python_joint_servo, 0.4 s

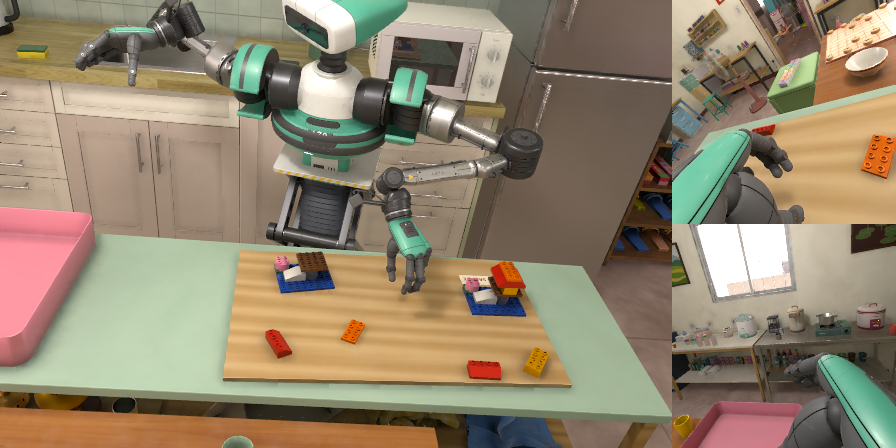R joints 70 116 -20 142 64 -90 127, 388 -426 1225, 77 -11 -63, 6 -97 24, 96, tips 15 -12 123, 21 106 124, 4 106 125, -13 107 122, -28 104 102. L joints 92 71 -95 133 36 -93 111, 468 274 893, 17 2 -99, -71 -69 -13, 38, tips 15 -21 124, 24 -74 125, 6 -75 125, -10 -40 66, -22 -39 59. Torso joints 215. Base. Camera 1468 273 1677, -83 -13 -55, -21 97 10
right.servo_j([1.216, 2.032, -0.350, 2.475, 1.123, -1.572, 2.220])
right.gripper.move(0.096)
right.move_thumb(0.015, -0.012, 0.123)
right.move_index(0.021, 0.106, 0.124)
right.move_middle(0.004, 0.106, 0.125)
right.move_ring(-0.013, 0.107, 0.122)
right.move_little(-0.028, 0.104, 0.102)
left.servo_j([1.612, 1.235, -1.655, 2.329, 0.635, -1.618, 1.929])
left.gripper.move(0.038)
left.move_thumb(0.015, -0.021, 0.124)
left.move_index(0.024, -0.074, 0.125)
left.move_middle(0.006, -0.075, 0.125)
left.move_ring(-0.010, -0.040, 0.066)
left.move_little(-0.022, -0.039, 0.059)
torso.move(0.215)
base.move(0.000, 0.000, 0.000)

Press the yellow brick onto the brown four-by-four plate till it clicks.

right.servo_j([1.214, 2.031, -0.349, 2.475, 1.122, -1.573, 2.221])
left.servo_j([1.557, 1.388, -1.640, 2.220, 0.527, -1.494, 1.911])
left.gripper.move(0.044)
left.move_thumb(0.015, -0.018, 0.124)
left.move_index(0.023, -0.077, 0.126)
left.move_middle(0.006, -0.076, 0.126)
left.move_ring(-0.010, -0.040, 0.067)
left.move_little(-0.022, -0.039, 0.060)
